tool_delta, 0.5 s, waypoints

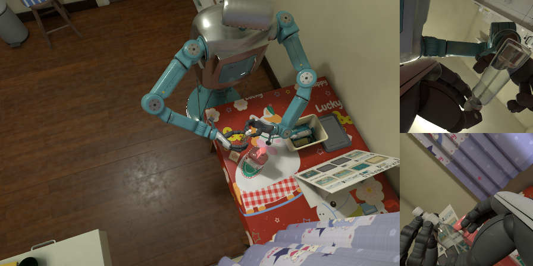R 250 1161 444, 98 -3 20, 20 -4 -98, 49, tips 15 15 125, 21 78 126, 4 79 126. L 266 1109 457, -63 -46 -63, 65 13 -75, 17, tips 16 -30 124, 21 -63 125, 5 -61 124. Base. Camera 2061, 3 93 38, 100 -3 0

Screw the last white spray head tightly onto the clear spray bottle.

R500501500500500500499t500500500 L500500500500500500484t501482494i499511497m501506497 B499500500
